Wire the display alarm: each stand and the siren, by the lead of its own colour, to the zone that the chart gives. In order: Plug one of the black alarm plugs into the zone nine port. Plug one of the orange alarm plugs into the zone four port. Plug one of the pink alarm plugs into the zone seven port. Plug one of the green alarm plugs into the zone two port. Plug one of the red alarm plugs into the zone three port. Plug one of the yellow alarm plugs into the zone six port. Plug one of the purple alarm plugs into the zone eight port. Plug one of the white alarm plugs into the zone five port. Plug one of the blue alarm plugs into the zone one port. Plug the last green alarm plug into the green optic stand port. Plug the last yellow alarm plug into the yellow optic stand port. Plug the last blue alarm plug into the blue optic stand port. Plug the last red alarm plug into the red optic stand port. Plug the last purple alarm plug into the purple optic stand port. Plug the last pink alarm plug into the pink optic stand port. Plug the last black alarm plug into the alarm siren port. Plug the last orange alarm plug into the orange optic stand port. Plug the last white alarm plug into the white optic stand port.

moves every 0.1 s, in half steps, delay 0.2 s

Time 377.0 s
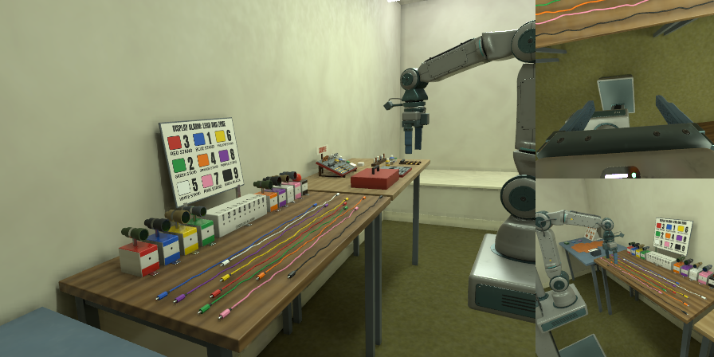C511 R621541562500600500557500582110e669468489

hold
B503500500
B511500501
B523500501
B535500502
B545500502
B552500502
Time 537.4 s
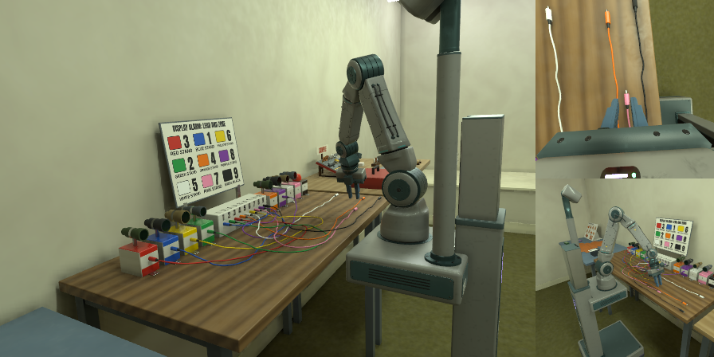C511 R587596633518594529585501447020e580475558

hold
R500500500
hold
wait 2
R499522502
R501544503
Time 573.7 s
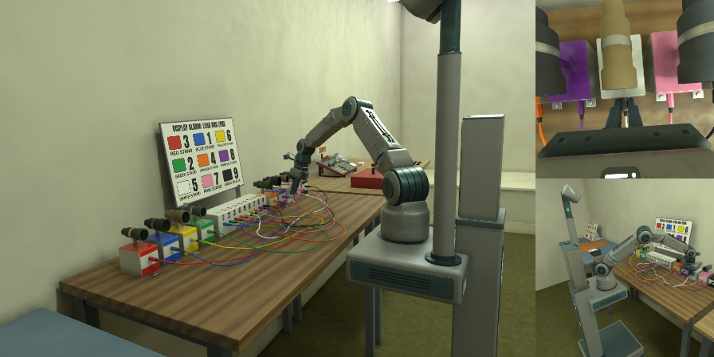C511 R526599684472594517552500586010e585506607

R492500504
R497500501
R500500500
R503500499
hold
hold
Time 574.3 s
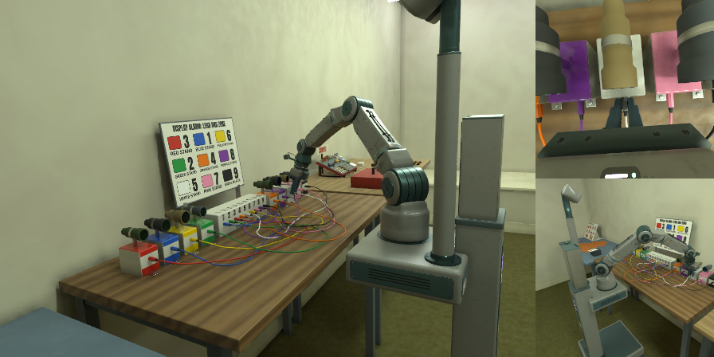C511 R526599684471594518552500586010e585506606

R503500499498500499539
hold
R503498499500500500500
hold
R503490497
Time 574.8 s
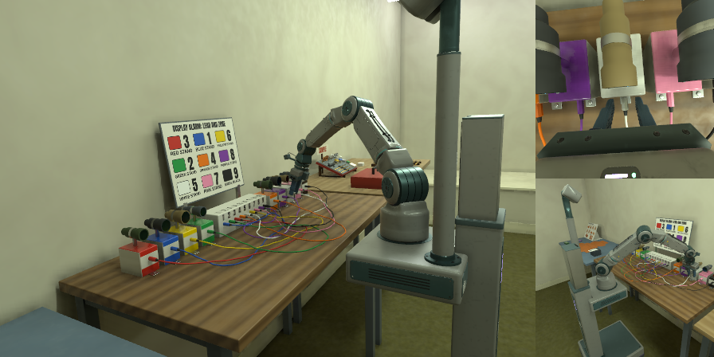C511 R526599684471594517552500586049e585505606

R510472495
R522444486
R536420476e536450462
R554410466
R574414456
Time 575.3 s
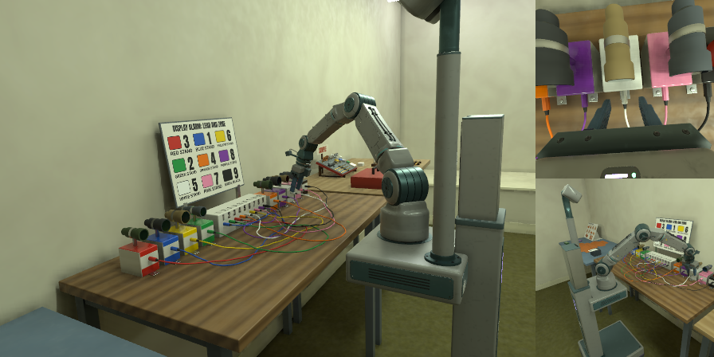C511 R529593682471594518552500585049e588501603

R583426450
R583440450
R567456457
R548472470
R529482482
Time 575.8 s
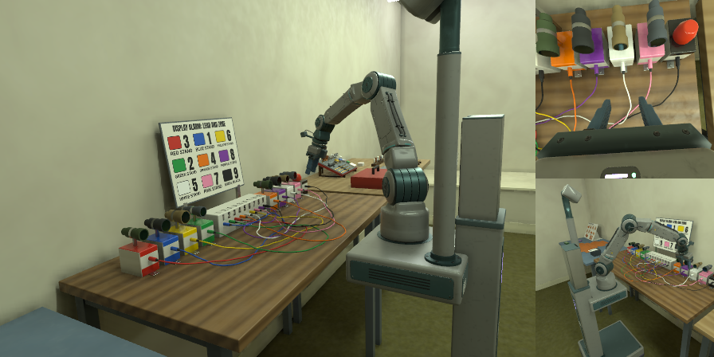C511 R548572671471594518552500585049e601485586

R518490491
R508494494
R503498497
hold
hold
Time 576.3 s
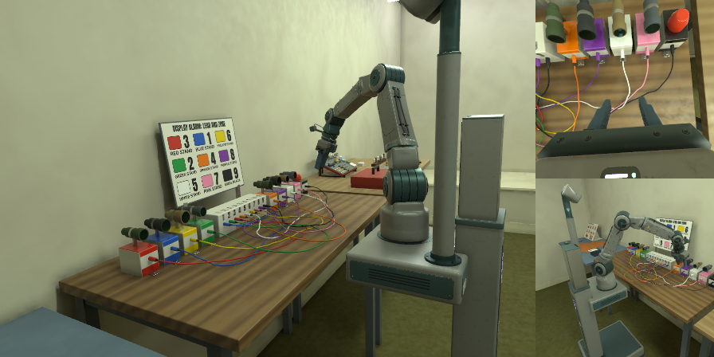C511 R556567666471594518552500585049e604480579

hold
hold
hold
hold
hold
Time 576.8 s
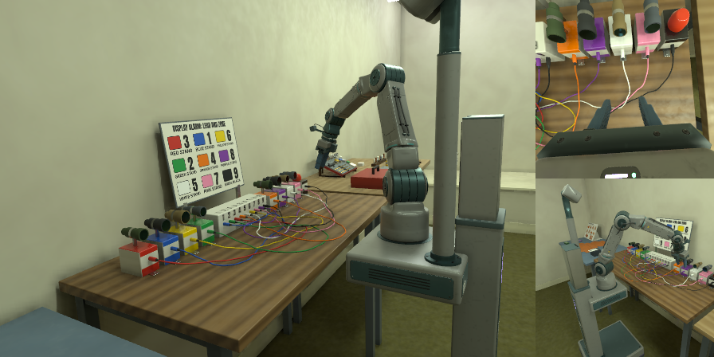C511 R556567666471594518552500585049e604480579

hold
hold
hold
hold
hold
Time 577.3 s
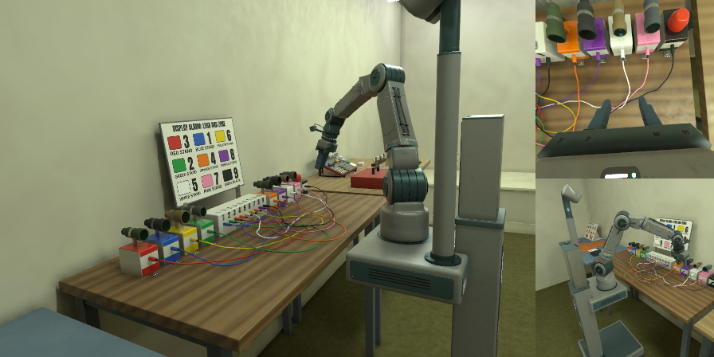C511 R556567666471594518552500585049e604480579

done
